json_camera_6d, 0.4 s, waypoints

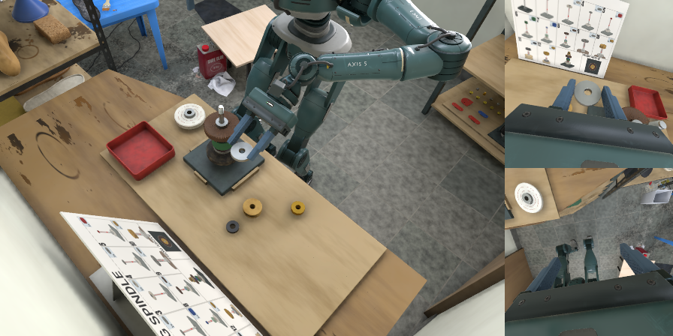R -213 -476 1038, -3 56 83, -75 -56 35, 110. L -20 -44 808, -61 79 5, -72 -58 37, 49. Base. Camera 857, 3 -56 -83
{"right": {"position": [-0.213, -0.476, 1.038], "rotation": [-0.658, 0.613, -0.438, -0.753, -0.555, 0.354], "gripper": 0.110}, "left": {"position": [-0.020, -0.044, 0.808], "rotation": [-0.325, -0.191, -0.926, -0.722, -0.582, 0.373], "gripper": 0.049}, "base": [0.000, 0.000, 0.000]}

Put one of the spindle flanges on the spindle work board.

{"right": {"position": [-0.213, -0.476, 1.038], "rotation": [-0.658, 0.612, -0.438, -0.753, -0.556, 0.353], "gripper": 0.110}, "left": {"position": [0.024, 0.095, 0.842], "rotation": [-0.285, -0.165, -0.944, -0.793, -0.513, 0.329], "gripper": 0.040}, "base": [0.000, 0.000, 0.000]}
